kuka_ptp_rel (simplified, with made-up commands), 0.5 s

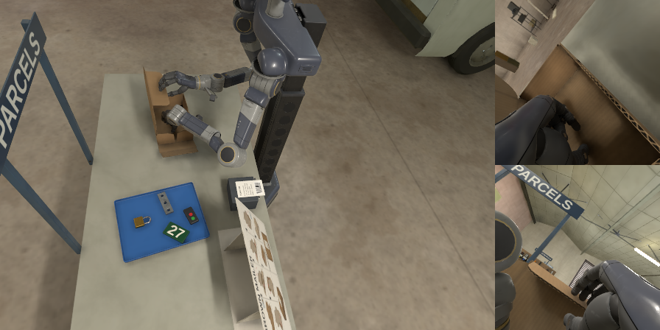R joints 19 -20 -56 111 -102 -25 81, 447 16 222, 86 13 -50, 50 8 86, 28, tips 15 26 124, 21 69 126, 4 69 125, -13 65 122, -28 67 109. L joints 49 47 -99 91 68 -50 -51, 429 41 16, 18 -1 -98, -5 100 -2, 10, tips 16 -32 122, 15 -72 124, 6 -44 69, -10 -40 61, -21 -39 55. Torso joints 597. Base. Camera 407 1045 1117, -22 -55 -80, -97 18 15

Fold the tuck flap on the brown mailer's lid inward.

R: PTP_REL {A1 4.64, A2 -1.95, A3 -3.25, A4 0.79, A5 11.04, A6 0.42, A7 -12.27}
R: GRIP(37.7)
R: SET_thumb({thumb_x 0.0, thumb_y 3.6, thumb_z 0.4})
R: SET_index({index_x 0.2, index_y -4.9, index_z -0.2})
R: SET_middle({middle_x 0.4, middle_y 2.9, middle_z -0.5})
R: SET_ring({ring_x -0.5, ring_y 3.8, ring_z 0.2})
R: SET_little({little_x -0.1, little_y 1.1, little_z 0.1})
L: GRIP(40.3)
L: SET_thumb({thumb_x 0.1, thumb_y 15.9, thumb_z 1.1})
L: SET_index({index_x -0.4, index_y -7.9, index_z 1.5})
L: SET_middle({middle_x 0.0, middle_y 0.0, middle_z 3.0})
L: SET_ring({ring_x 0.0, ring_y 0.0, ring_z 2.8})
L: SET_little({little_x -0.4, little_y 0.6, little_z 2.4})
